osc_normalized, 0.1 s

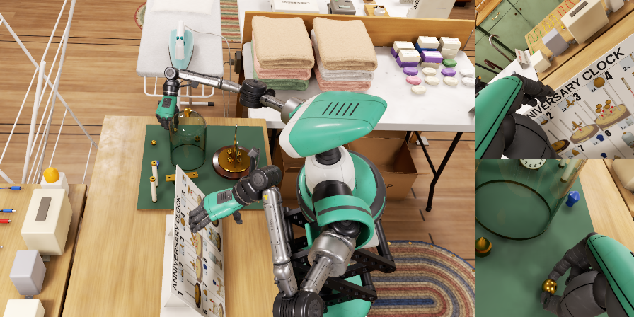R 585 -426 26, -18 7 -98, 38 92 0, 6, tips 15 32 124, 15 62 126, 7 44 72, -10 40 63, -21 39 57. L 435 239 339, 0 0 -100, -100 0 0, 96, tips 15 12 123, 21 -106 124, 4 -106 125, -13 -107 122, -28 -104 102. Base. Camera 484 935 1336, -8 -67 -73, -100 4 7

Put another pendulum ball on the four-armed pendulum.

[0.002, 0.000, 0.006, 0.000, 0.000, 0.000, 1.00, 0.000, 0.000, 0.000, 0.000, 0.000, 0.000, 0.000, 0.000, -0.009, 0.000, 0.000, 0.000, 0.000, 0.000, 0.000, 0.000, 0.000, 0.000, 0.000, 0.000, 0.000, -1.00, 0.000, 0.000, 0.000, 0.000, 0.000, 0.000, 0.000, 0.000, 0.000, 0.000, 0.000, 0.000, 0.000, 0.000, 0.000, 0.000, 0.000, 0.000]
